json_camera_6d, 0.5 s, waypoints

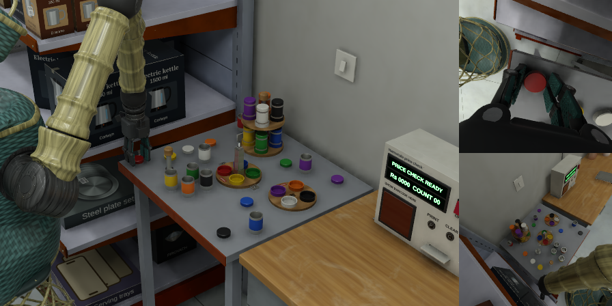R -310 11 2319, -1 86 51, 81 -29 51, 46. Base. Camera 1223, 1 -86 -51
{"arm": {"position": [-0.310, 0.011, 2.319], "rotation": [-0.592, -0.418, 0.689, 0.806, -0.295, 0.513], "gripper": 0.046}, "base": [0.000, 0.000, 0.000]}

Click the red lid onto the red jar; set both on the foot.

{"arm": {"position": [-0.309, 0.002, 2.315], "rotation": [-0.592, -0.418, 0.689, 0.806, -0.295, 0.513], "gripper": 0.000}, "base": [0.000, 0.000, 0.000]}
